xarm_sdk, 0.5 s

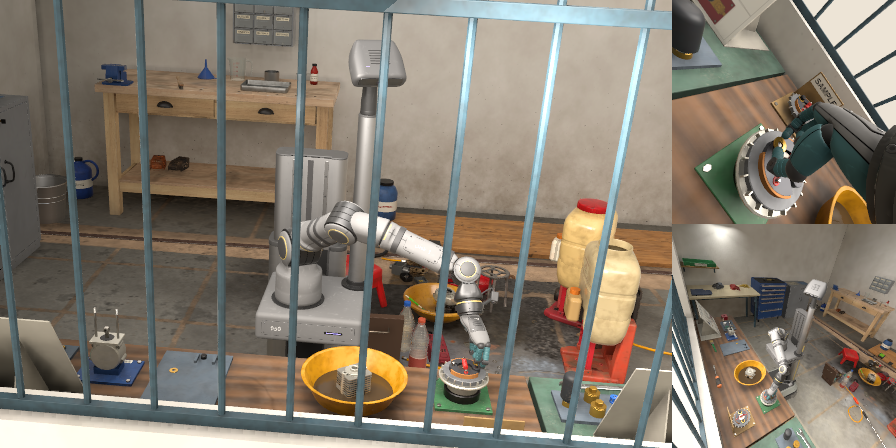R 416 467 892, 0 0 -100, 97 25 0, 8, tips 15 24 91, 15 52 92, 5 38 54. Base. Camera 1966 224 1796, -93 -6 -35, -9 99 5
arm.set_servo_cartesian([416.4, 466.6, 892.0, -180.0, -0.2, 104.8])
arm.set_gripper_position(89)
arm.move_thumb(14.7, 23.9, 90.8)
arm.move_index(14.7, 52.5, 91.8)
arm.move_middle(5.4, 37.6, 54.2)
base.move(0.0, 0.0, 0.0)

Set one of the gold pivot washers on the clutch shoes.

arm.set_servo_cartesian([416.8, 465.7, 890.5, -180.0, -0.2, 104.8])
arm.set_gripper_position(0)
arm.move_thumb(15.3, 26.8, 88.8)
arm.move_index(15.8, 48.6, 90.3)
arm.move_middle(5.5, 37.6, 54.1)
base.move(0.2, 0.2, 0.0)
